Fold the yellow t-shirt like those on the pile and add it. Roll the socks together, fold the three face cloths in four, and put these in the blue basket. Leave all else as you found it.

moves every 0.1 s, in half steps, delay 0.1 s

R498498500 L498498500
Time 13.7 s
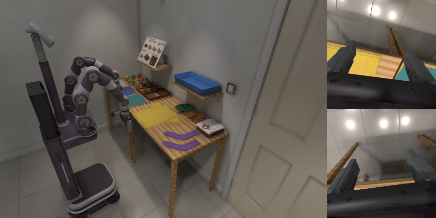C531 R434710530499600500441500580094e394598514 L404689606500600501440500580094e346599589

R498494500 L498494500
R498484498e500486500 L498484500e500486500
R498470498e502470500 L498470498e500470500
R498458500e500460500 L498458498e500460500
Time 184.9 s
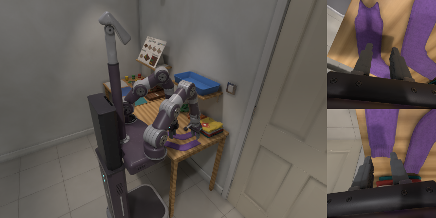C531 R567724520515598513435500576035e534607485 L523724522508600499550497586035e499599521

R490530497500522500500e501516510 L478528478496488502500e503526490
R494520499500514498500e506514516 L484520485496492500500
R496510498e505508512 L491508493
Re504504504 L496500496
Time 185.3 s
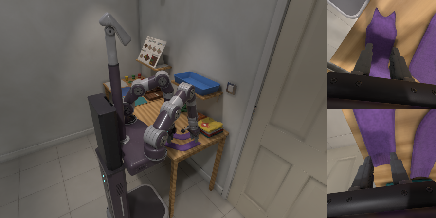C531 R565730519517598511446500584035e535612489 L519730518507600497543500590035e500605518

hold
hold
hold
R498504500500500500497 L498504500500500500497
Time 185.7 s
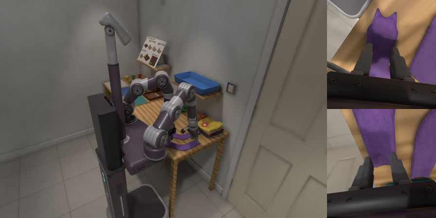C531 R565731519517598511446500584035e535612489 L519730518507600497543500590035e499605518

R498510500500500500495 L498512498
R500520500 L498520498500498500497
R500526500 L498526498500498500496
R498522500502500500500 L498522498
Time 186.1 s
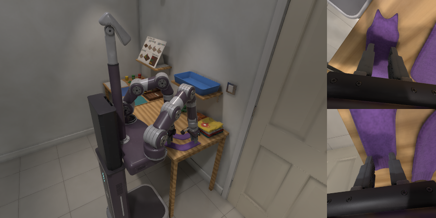C531 R565734520517598511446500584030e536614490 L519734517506600497543500590028e500608518

R498516500 L498512498
L498504498500500500500
hold
R498498498500500500497
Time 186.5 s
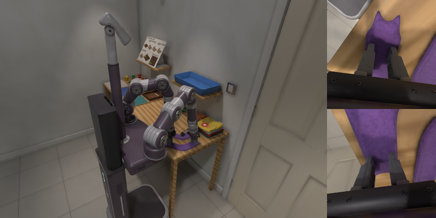C531 R565737520517598511446500584030e537617491 L519737517506600497543500590028e500612518

R498498498500500500496
hold
R498498500500500498503
hold
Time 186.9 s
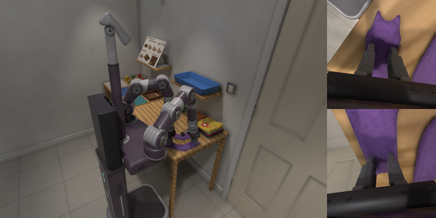C531 R565737520517598511446500584027e537617491 L519736517506600497543500590028e500612518

R498498498500500500500
hold
hold
hold
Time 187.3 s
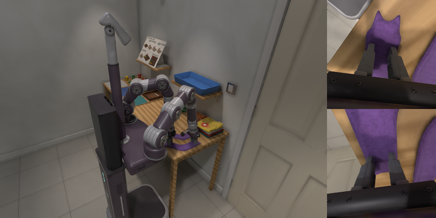C531 R565737520517598511446500584029e537617491 L519736517506600497543500590028e500612518

R498500498
R498502500 L500502498
R500504500
L498502500
R500502500 L498502500
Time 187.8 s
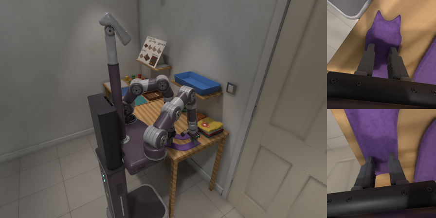C531 R565738520517598511446500584029e537618491 L519737517506600497543500590028e500612518

R498502500 L498502498
R498502500 L498502498
hold
hold
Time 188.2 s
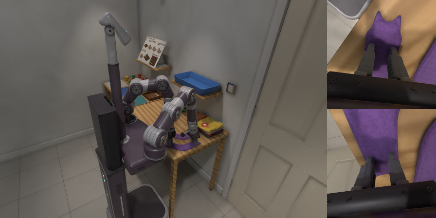C531 R566739520517598511446500584029e537619492 L519738517506600497543500590028e500613518

hold
L498500500
R498500498 L498502500
R500502498 L500502498
R500504500 L500502498
R498504500500500500494 L498502500500500500495
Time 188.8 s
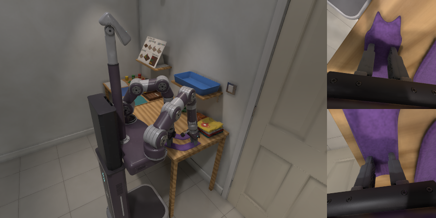C531 R566739520517598511446500584029e537619492 L519738517506600497543500590028e500613518

R498504498 L498502500
L498502500
hold
R498504498500500500496 L500502498500500500495
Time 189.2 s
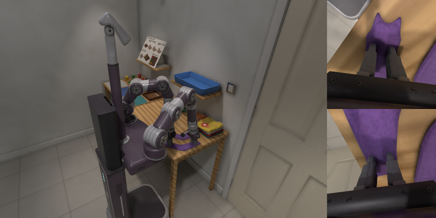C531 R566739520518598511446500584023e537619492 L519739517506600497543500590023e500614518

hold
L498502500
hold
R498502498500500500495 L498502500500500500495
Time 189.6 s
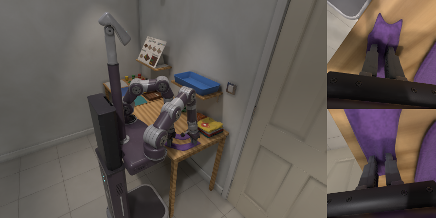C531 R566739520518598511446500584019e537619492 L519739517506600497543500590018e501614518

hold
hold
R498504500
R498504500500500500496 L498502498500500500496
hold
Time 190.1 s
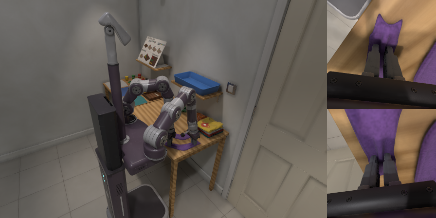C531 R566739520518598511446500584014e537619492 L519739517506600497543500590013e500614518

R498502498
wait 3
R500504498
hold
hold
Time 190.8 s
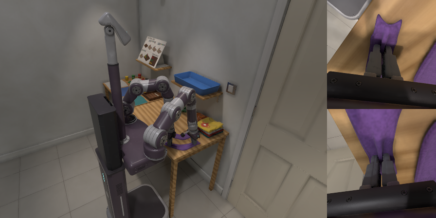C531 R566739520518598511446500584010e537619492 L519739517506600497543500590009e501614518

R498502498
hold
hold
R498504498
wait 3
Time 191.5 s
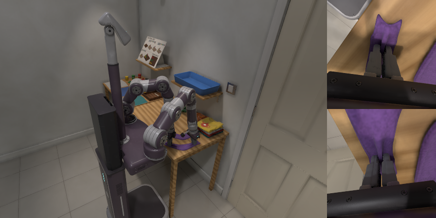C531 R566739520518598511446500584010e537619492 L519739517506600497543500590009e501614518

hold
hold
R498502498
hold
hold
R498504498
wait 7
R498502498
hold
R500504500
hold
R498502498
hold
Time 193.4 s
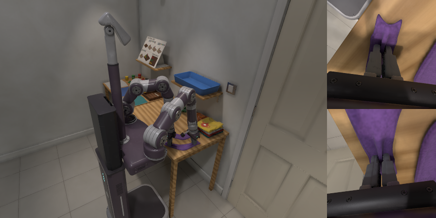C531 R566739520518598511446500584010e537619492 L519739517506600497543500590009e501614518

hold
R498504498
hold
hold
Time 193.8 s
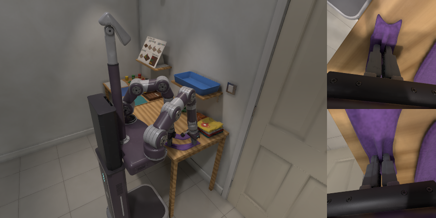C531 R566739520518598511446500584010e537619492 L519739517506600497543500590009e501614518

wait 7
R498502498
hold
R500504500
hold
R498502498500500500495 L500502500500500500495
R498502498500500500495 L500502500500500500495
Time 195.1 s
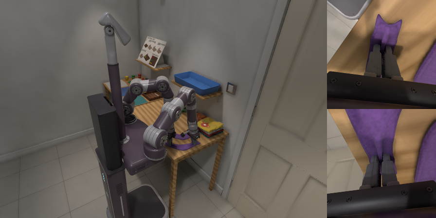C531 R566739520518598511446500584010e537619492 L519739517506600497543500590009e501614518

R500504500
hold
hold
hold
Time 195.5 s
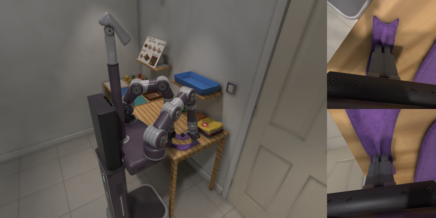C531 R566739520518598511446500584003e537619492 L519739517506600497543500590003e501614518

hold
R498502498
hold
R500504500
hold
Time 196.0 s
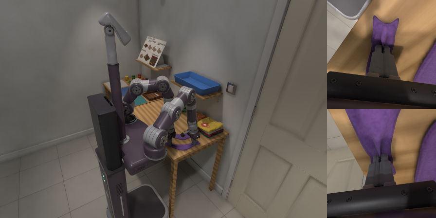C531 R566739520518598511446500584003e537619492 L519739517506600497543500590003e501614518

hold
R500502498
hold
hold
R498504500
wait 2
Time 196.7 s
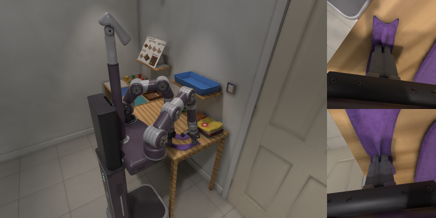C531 R566739520518598511446500584003e537619492 L519739517506600497543500590003e501614518

R500502498
hold
R500504500
hold
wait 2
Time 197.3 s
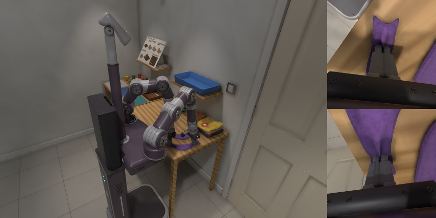C531 R566739520518598511446500584003e537619492 L519739517506600497543500590003e501614518

hold
R500502498
hold
hold
R498504500
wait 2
R500502498
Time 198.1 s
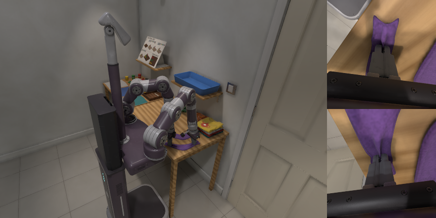C531 R566739520518598511446500584003e537619492 L519739517506600497543500590003e501614518

hold
hold
R500504500
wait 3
R498502498
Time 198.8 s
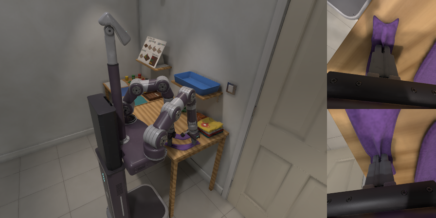C531 R566739520518598511446500584003e537619492 L519739517506600497543500590003e501614518

hold
R500504500
hold
hold
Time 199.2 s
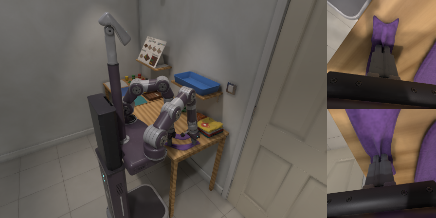C531 R566739520518598511446500584003e537619492 L519739517506600497543500590003e501614518

R500502500
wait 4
R500504500
hold
hold
R500502498
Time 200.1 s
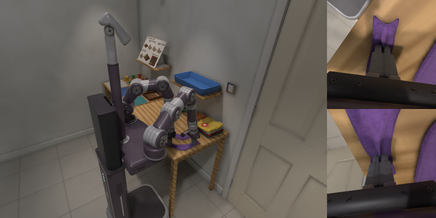C531 R566739520518598511446500584003e537619492 L519739517506600497543500590003e501614518

hold
R500504500
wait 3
R500496500 L498492498
R498484498 L498482498
R498468500 L500468500
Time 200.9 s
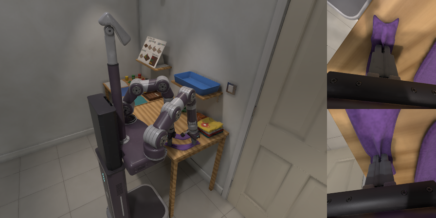C531 R566739520518598511446500584003e537619492 L519738517506600497543500590003e501613518

R498458502 L500458502
R499456512502500498500 L501456512
R503458526 L503460526
R501468534502500498500 L502470536
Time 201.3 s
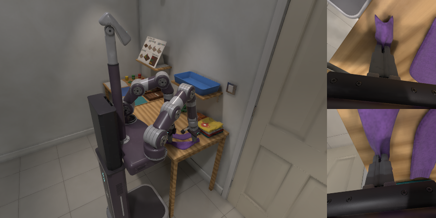C531 R566731521518598512446500584003e535613490 L519730518506600497543500590003e500605519

R502478542 L502480542
R503488546502500498500 L502490544
R503494546502500496500 L503498546500500500500
R503498548504500496500 L503500546
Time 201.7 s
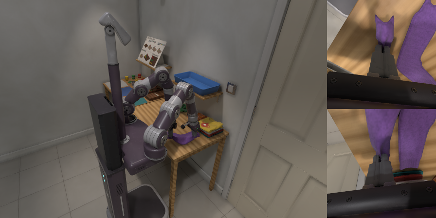C531 R567726530520597513447500584003e532612491 L520725527506600497543500590003e499601526

R503500548504500496500 L503500546
R503500546504500496500 L503502546
R504502544504500496500 L502506544
R504512542504498496500 L502516540
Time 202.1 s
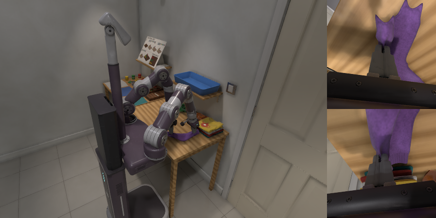C531 R568726541523596514447500585003e530616496 L521725538506600497543501590003e499601533

R502526538 L502526538
R503534532504500498500 L501534532
R502534524 L502536524
R499528514502500498500 L501528514
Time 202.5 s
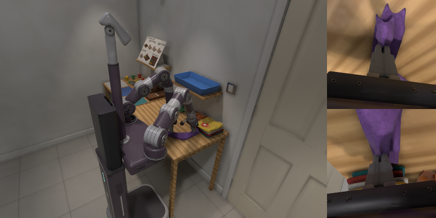C531 R569731549525596516446500584003e530624500 L522731546506600496543501590003e500607540

R499520506 L499520506
R500508502 L498510502
hold
hold
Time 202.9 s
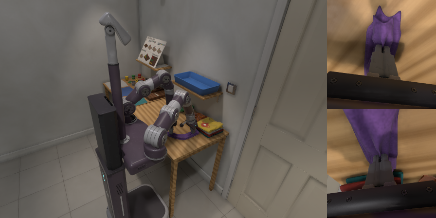C531 R569736552525595516446500584003e530629502 L523736549506600497543500590003e502611543

hold
hold
R500498498502500498533 L498496498500500500526
R500494500503500494540 L498490498500500500529
R504482500505500491533 L500470498500496500500
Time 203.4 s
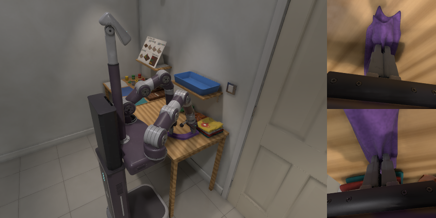C531 R569736552526595517446500584024e530629502 L523735549506600497543500590018e502611543

R506472501507500491516 L500450498500494500500
R506478501505500493500 L498448498500488502500
R504490500 L496460498500480502500
R506498501 L498466502500476502500
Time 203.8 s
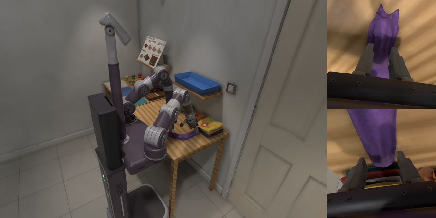C531 R571732552531593521446499584059e529626501 L522727549506600497538500592032e498604541

R506500501500500500504 L496468502500478502503
R504500500 L496470502500478502500
R502498500 L494472503500478502500
R502498500 L494474505500478502500
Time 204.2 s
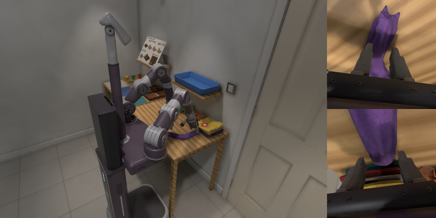C531 R572732553532593521446500584063e530627501 L522720550505600498521501598035e494599539

R502500502500500500505 L492474505500478504500
R502500502 L493476507500478502500
R502498500 L493480507500478502500
R502500500 L491482507500478502500
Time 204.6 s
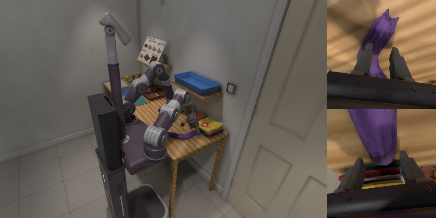C531 R573732554531593520446500584068e530627501 L520715551504600499505501600035e490595538

R502500500500500498504 L491484507500476502500
R502500500 L491486509500478502500
R502502500 L489488509500478504503
R502502500 L487490511500478504500
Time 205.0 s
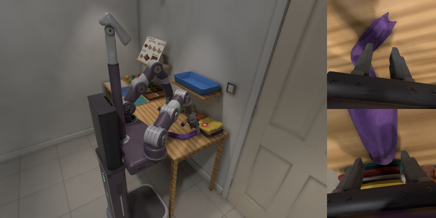C531 R573733554532593520446500584072e530628502 L519711553502600500487501599035e488593538

R500502500502500500503 L489492511500478502500
R500502500 L491496507500484502500
R500500498500500500500 L492498503500490502500
R500498498
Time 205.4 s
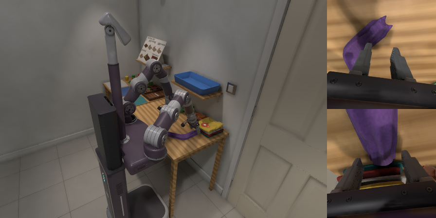C531 R574734554532592521446500584075e531629502 L516710556500600500472500596038e486592539

L498498500
hold
hold
R498502500
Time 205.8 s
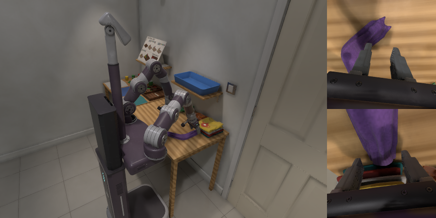C531 R574734554532592520446500584075e531629502 L516710556500600500470500595038e486592540

R500508500
R500514500
R500518502500500502500
R498516502
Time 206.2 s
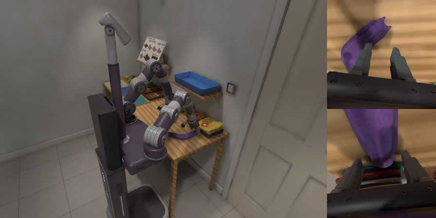C531 R574736555532592520446500584075e531631502 L516710556500600500470500595038e486592540

R498508500500500500500
R498504498
hold
R500498498
